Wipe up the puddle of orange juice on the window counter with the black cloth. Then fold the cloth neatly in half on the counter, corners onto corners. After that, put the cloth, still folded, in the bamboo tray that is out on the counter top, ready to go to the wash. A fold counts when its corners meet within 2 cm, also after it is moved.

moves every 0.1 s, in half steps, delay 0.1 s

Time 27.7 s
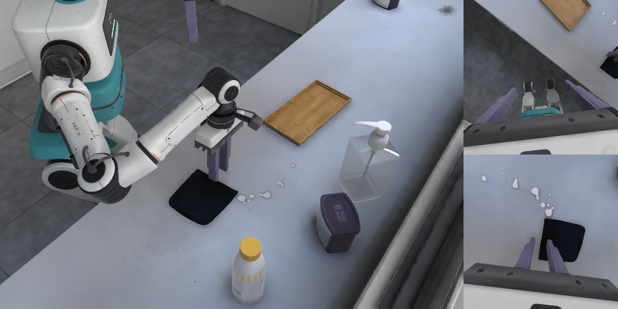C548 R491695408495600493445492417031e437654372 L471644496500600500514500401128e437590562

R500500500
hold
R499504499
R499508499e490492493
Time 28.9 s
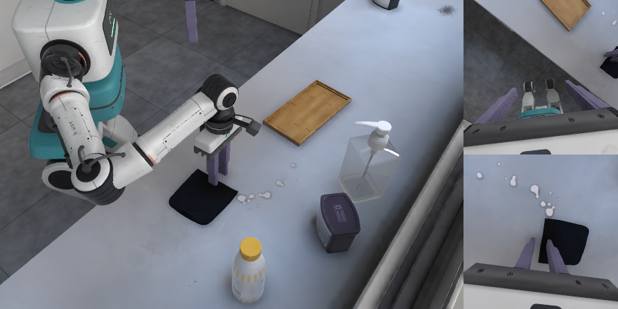C548 R491699408496600494445493417031e435653370 L470644496500600500514500401128e437590562

R500506500
R500506500
R500508500
R500508500
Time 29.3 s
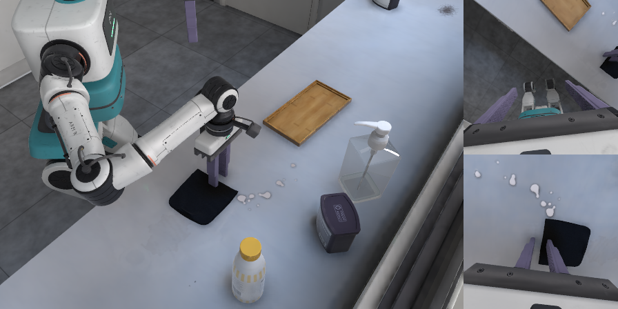C548 R491701408496600494445493417031e435653370 L470644496500600500514500401128e437590562

R500506500
R500500500
hold
hold
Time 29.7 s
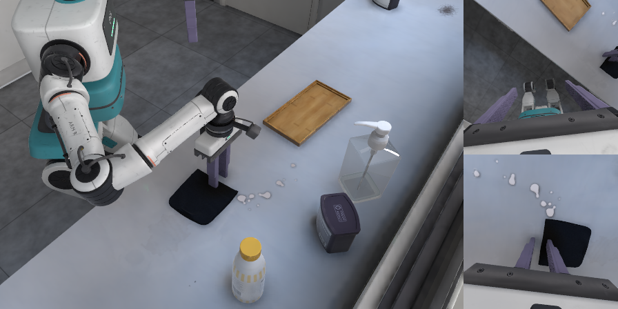C548 R491701408496600494445493417031e434653370 L470644496500600500514500401128e437590562

hold
hold
hold
R500502500
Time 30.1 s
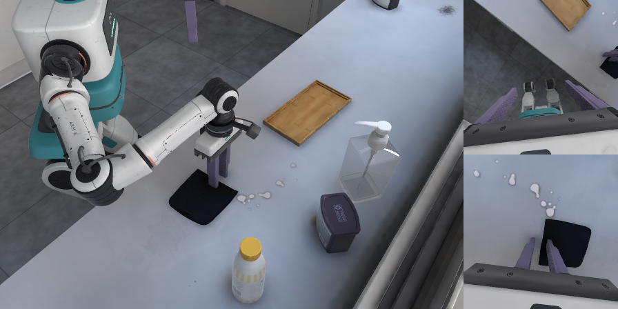C548 R491701408496600494445493417031e434653370 L470644496500600500514500401128e437590562

R500504500500500500490
R499504496
R496504493500500500482
R493504490
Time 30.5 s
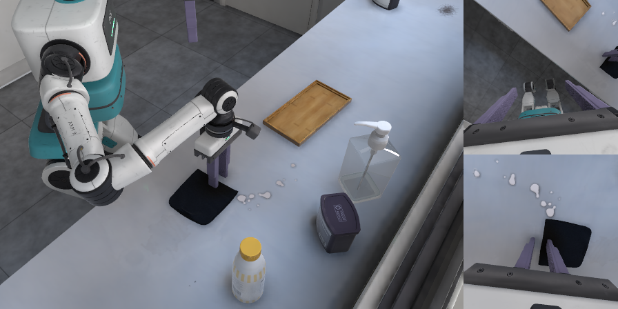C548 R491701408497600494445493417028e434653370 L470644496500600500514500401128e437590562

R494504491500500500483
R493504490
R494506491
R496506493
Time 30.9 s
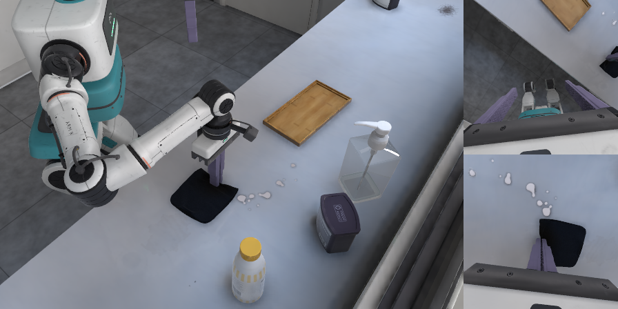C548 R490701406497600494445493417003e432652369 L470644496500600500514500401128e437590562

R497506494499500501500
hold
hold
R504490501
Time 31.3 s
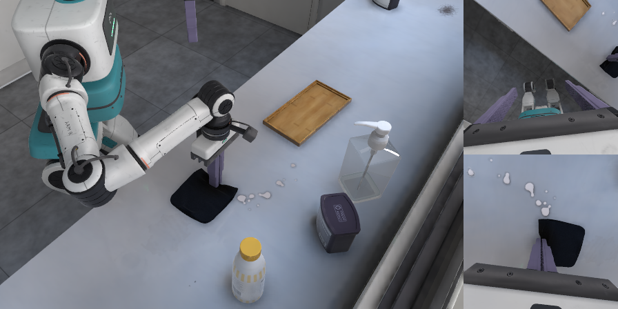C548 R489701406497600494445493417003e431652368 L470644496500600500514500401128e437590562

R510474510499504501500
R521458521500508500500e534494517
R531452529500510500500e546478524
R541466538500514500500e554474532
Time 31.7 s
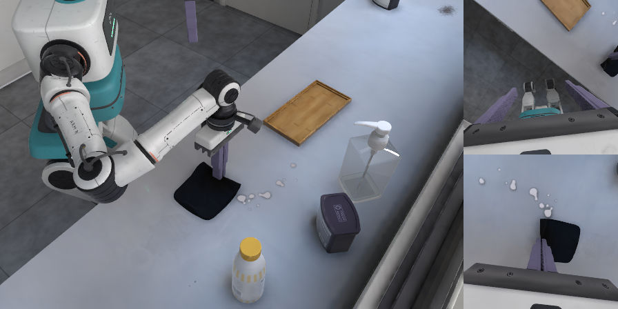C548 R493694409496600494442493419003e436652371 L470644496500600500514500401128e437590562

R551484546500516500500e556478537
R555496550501514499500e553480540
R555500550501512499500e549476541 Le500498503
R555502550500510497500e545470543 Le500498503
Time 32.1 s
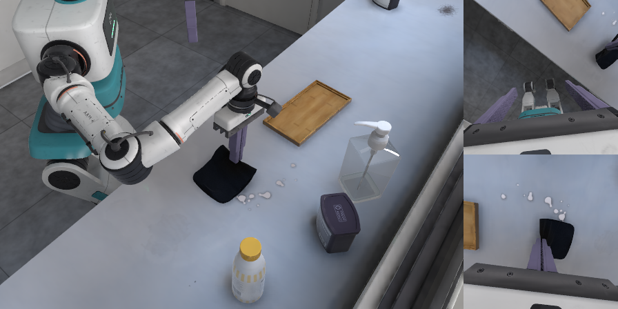C548 R504691419494600495434492426003e448647379 L470644496500600500514500401128e437590562

R555500550500508497500e545470546 Le499500501
R555500550e545470551
R553500551e542474554
R553500551e541484558
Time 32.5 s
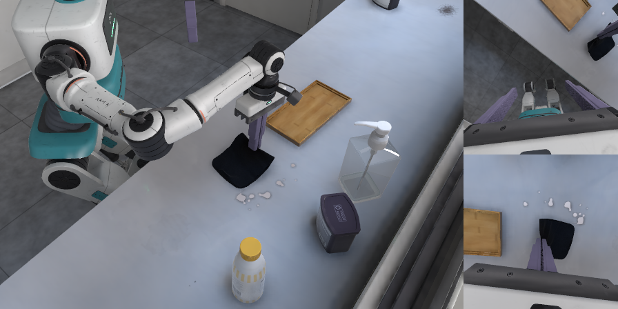C548 R516691430494600495430492429003e459640389 L470644496500600500514500401128e437590562

R553500551501498499500
R552500553
R551500554503498494500
R551500554506496492500
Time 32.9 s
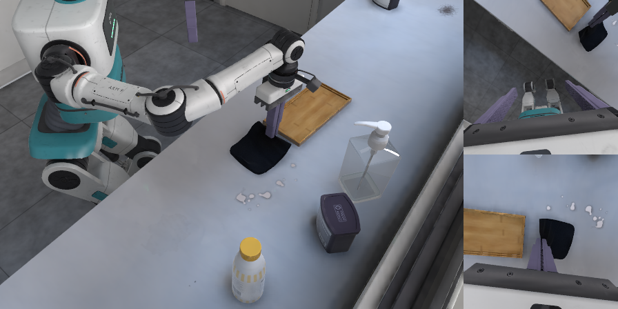C548 R527691442494600496431493428003e467638404 L470644496500600500514500401128e437590562

R552500553507496493500
R552502556509498492500
R549502556507498490500
R543504550509498489500
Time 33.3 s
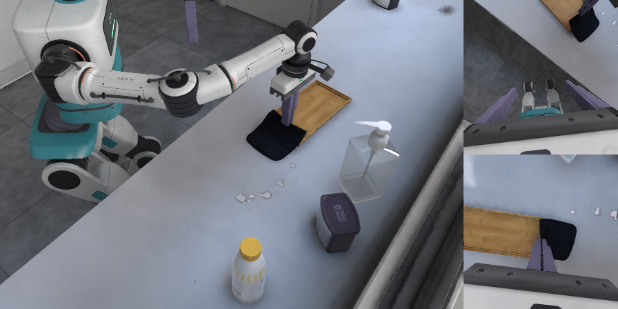C548 R539691454500600501432501426003e473637418 L471644496500600500514500401128e437590562

R542504546511498489500
R538506541513498487500
R535506541516498485500
R534508540516500485500
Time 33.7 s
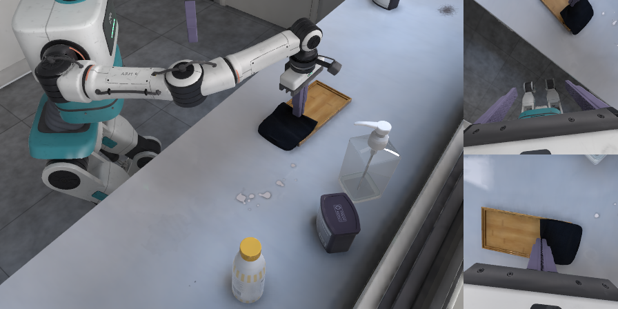C548 R547693464508599509434513426003e474638426 L470644496500600500514500401128e437590562

R534508540517500486500
R532508541517498486500
R531508540516500485500
R527508536513500487500
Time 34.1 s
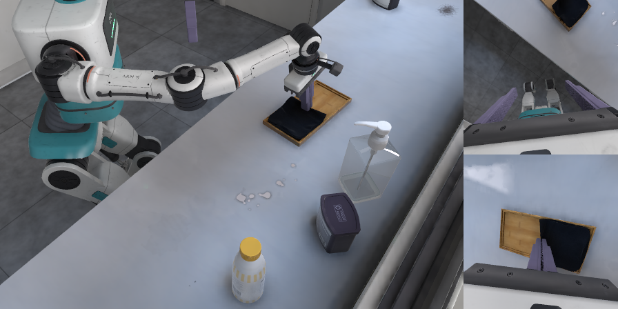C548 R555694473519596522437529428002e475640427 L470644496500600500514500401128e437590562

R522506526511500492500
R513502516506500494500
R504502504503500497500
hold
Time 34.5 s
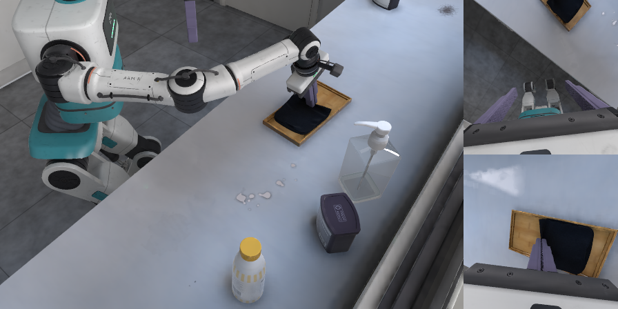C548 R558695478524593528439537430002e475643427 L470644496500600500514500401128e437590562

R500500500
hold
hold
hold
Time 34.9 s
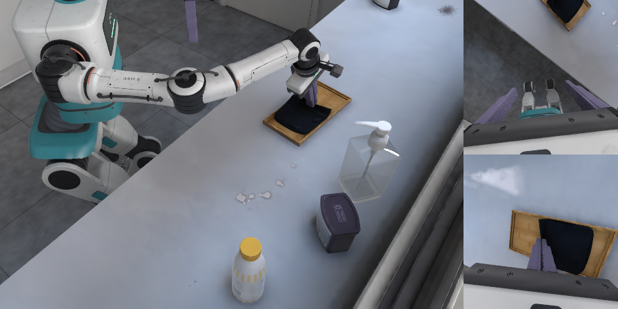C548 R558695478524593528439537430002e475643427 L470644496500600500514500401128e437590562

R500500500500500500526
hold
hold
hold
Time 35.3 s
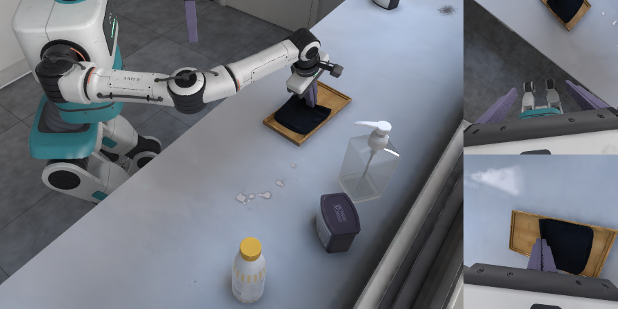C548 R558695478524593528439537430006e475643427 L470644496500600500514500401128e437590562

hold
hold
hold
R500490500
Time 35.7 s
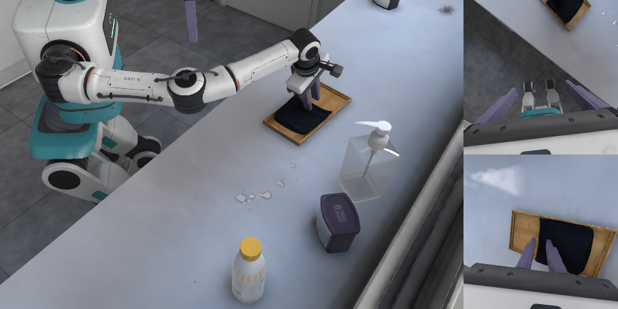C548 R558695478524593528439537430028e475643427 L470644496500600500514500401128e437590562

R500476500
R496458496
R490444490499500501514
R478440474491500508500
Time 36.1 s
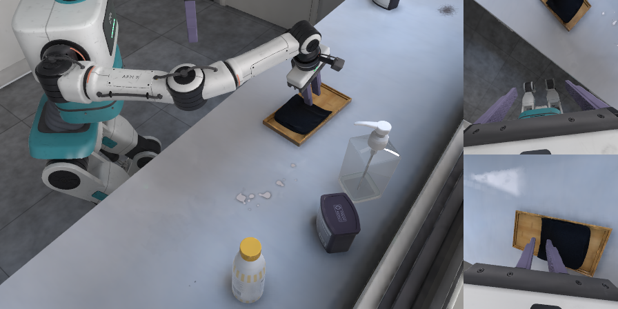C548 R558689477524593528439537430028e475641427 L470644496500600500514500401128e437590562

R465442459481500515527
R455446449477500520500
R450448443476500521536
R451452444477500520500
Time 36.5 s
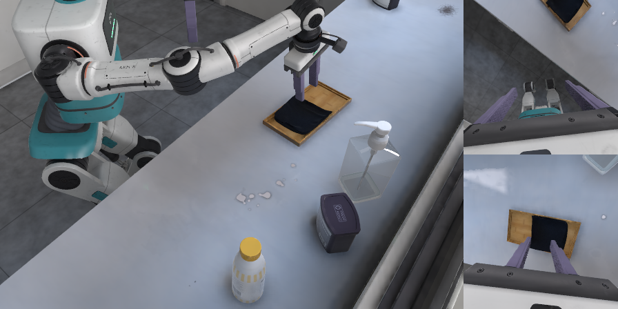C548 R550676468513598515435520426062e474631429 L470644496500600500514500401128e437590562

R457458450480500517504
R466468463486500514500
R478478474489500511500
R487490484
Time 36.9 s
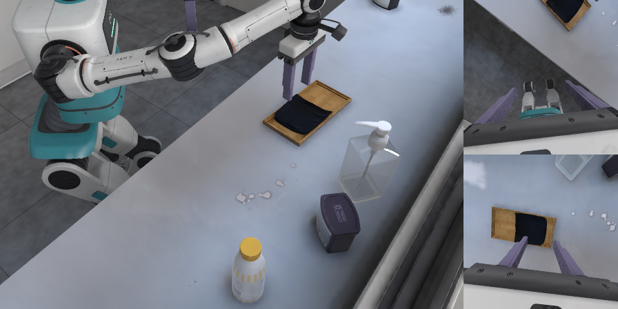C548 R541667458502600502434503425070e473624433 L470644496500600500514500401128e437590562

hold
R499500499
hold
hold
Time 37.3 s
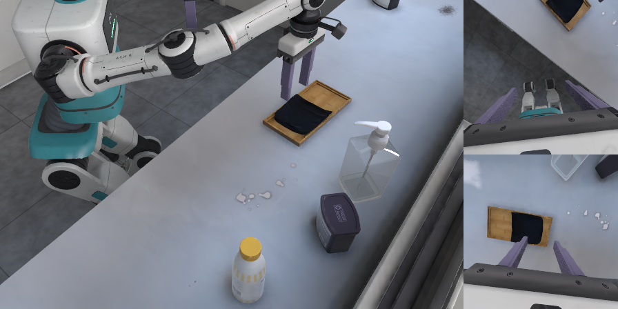C548 R540667457500600500434500425070e473623434 L470644496500600500514500401128e437590562

hold
hold
hold
hold
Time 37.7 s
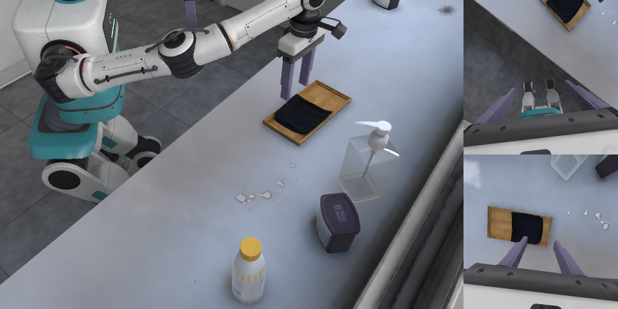C548 R540667457500600500434500425070e473623434 L470644496500600500514500401128e437590562

hold
hold
hold
hold
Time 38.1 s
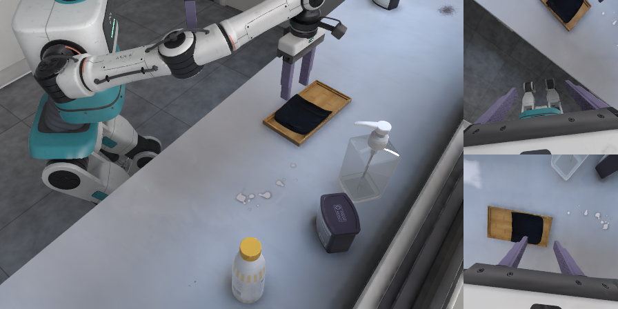C548 R540667457500600500434500425070e473623434 L470644496500600500514500401128e437590562

hold
hold
hold
hold
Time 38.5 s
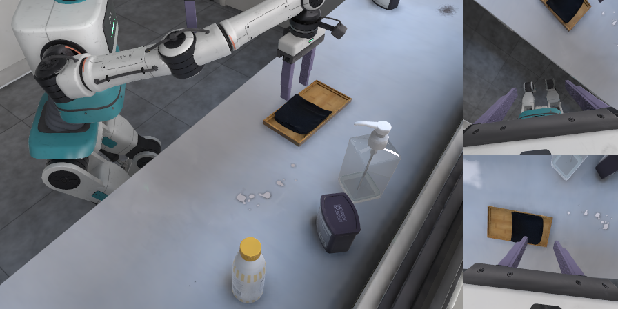C548 R540667457500600500434500425070e473623434 L470644496500600500514500401128e437590562

done
